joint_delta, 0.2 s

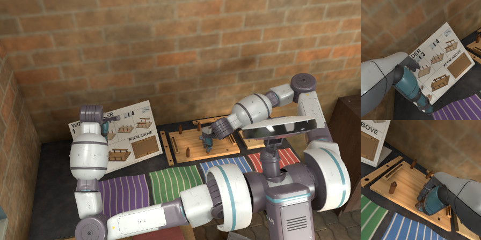R joints 139 20 -102 128 60 -88 111, 582 106 71, 0 1 -100, 100 0 0, 7, tips 21 45 153, 30 72 154, 6 74 155. L joints 41 75 32 109 77 -93 10, 593 614 247, 0 0 -100, -100 0 0, 119, tips 21 14 152, 30 -130 154, 6 -130 154. Torso joints 288. Base. Camera -582 509 1261, 76 -17 -63, -22 -97 -1

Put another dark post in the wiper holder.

R496499498500495500502493t501508498i500495498m500496499
